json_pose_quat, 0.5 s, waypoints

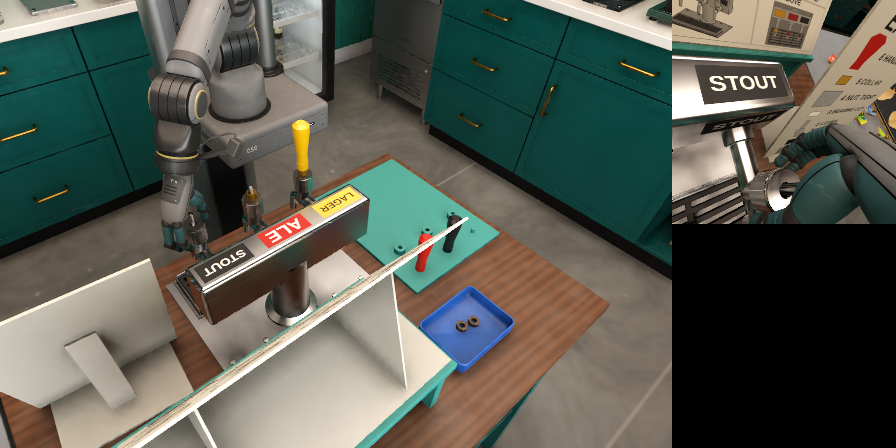R 420 -294 204, -15 25 -96, 45 -84 -29, 45, tips 13 10 104, 20 68 105, 5 68 106. Base. Camera 968 -458 747, -54 46 -71, 63 77 2
{"arm": {"position": [0.420, -0.294, 0.204], "rotation": [0.142, -0.959, -0.242, 0.043], "gripper": 0.045, "thumb": [0.013, 0.010, 0.104], "index": [0.020, 0.068, 0.105], "middle": [0.005, 0.068, 0.106]}, "base": [0.000, 0.000, 0.000]}

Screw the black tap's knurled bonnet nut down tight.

{"arm": {"position": [0.421, -0.293, 0.207], "rotation": [0.096, -0.617, -0.771, 0.124], "middle": [0.005, 0.069, 0.106]}}
